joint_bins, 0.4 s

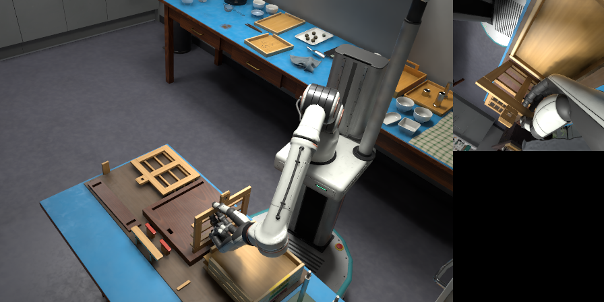R joints -15 46 83 -75 102 -77, 590 -76 199, -21 -98 -3, -2 3 -100, 20, tips 22 48 175, 34 89 178, 8 89 177, -13 57 83, -29 54 77. Torso joints 580. Base. Camera 1356 468 1255, -63 -43 -65, -62 78 7

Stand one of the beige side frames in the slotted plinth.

129 133 125 129 127 128 9 128 128 128 128 128 128 128 128 128 128 128 128 128 128 128 128 128 128 128
